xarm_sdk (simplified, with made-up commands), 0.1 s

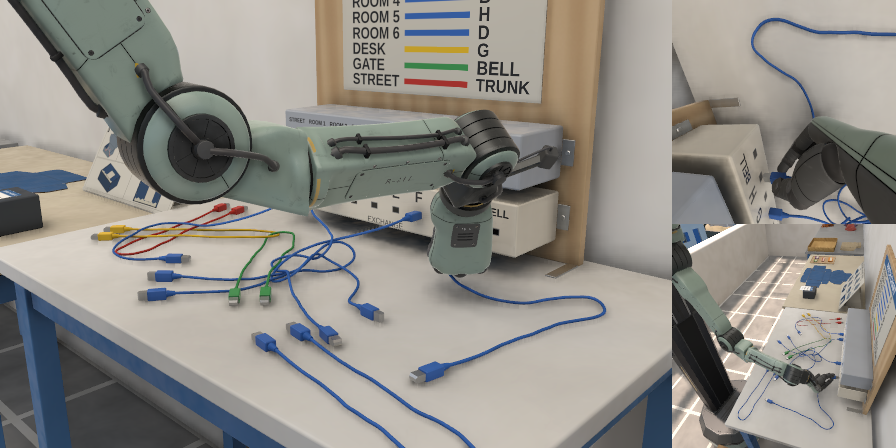R 747 119 68, 52 84 -17, -9 -14 -99, 0, tips 19 42 148, 22 70 150, 8 53 76, -14 51 68. Base. Camera 50 -609 366, 53 80 -27, 83 -56 -2
arm.set_servo_cartesian([746.6, 119.2, 68.1, -99.6, 0.2, -32.1])
arm.set_gripper_position(3)
arm.move_thumb(19.0, 42.2, 148.3)
arm.move_index(21.5, 69.9, 149.6)
arm.move_middle(8.4, 53.5, 76.2)
arm.move_ring(-13.6, 51.3, 67.7)
base.move(0.0, 0.0, 0.0)

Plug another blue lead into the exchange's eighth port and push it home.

arm.set_servo_cartesian([751.6, 119.9, 68.0, -99.6, 0.2, -32.0])
arm.set_gripper_position(0)
arm.move_thumb(20.0, 48.8, 146.3)
arm.move_index(22.4, 64.0, 147.8)
arm.move_middle(8.3, 53.4, 75.8)
arm.move_ring(-13.6, 51.3, 67.8)
